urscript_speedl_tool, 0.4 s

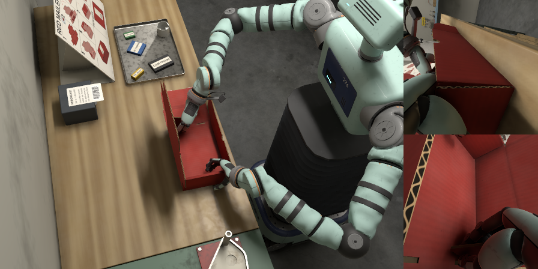R 7 1199 784, -28 95 10, -39 -1 -92, 2, tips 9 34 103, 18 45 104, 4 52 104. L 108 1190 587, -54 84 -9, 25 6 -97, 51, tips 13 -8 105, 17 -72 106, 3 -71 105. Base. Camera 1216, 5 85 53, 100 -6 0

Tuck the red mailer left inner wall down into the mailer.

speedl(in_tool([-0.015, 0.001, -0.056, 0.00, 0.00, 0.00]), a=5) # right
rq_move(179) # right
set_thumb([0.004, -0.035, 0.003]) # right
set_index([0.000, 0.029, 0.003]) # right
set_middle([0.000, 0.024, 0.003]) # right
speedl(in_tool([-0.032, -0.001, -0.103, -0.12, 0.79, -0.10]), a=5) # left
rq_move(106) # left
set_thumb([0.000, 0.007, 0.000]) # left
set_index([0.002, 0.002, 0.000]) # left
set_middle([0.000, 0.005, 0.000]) # left
set_base([0.000, 0.000, 0.000])
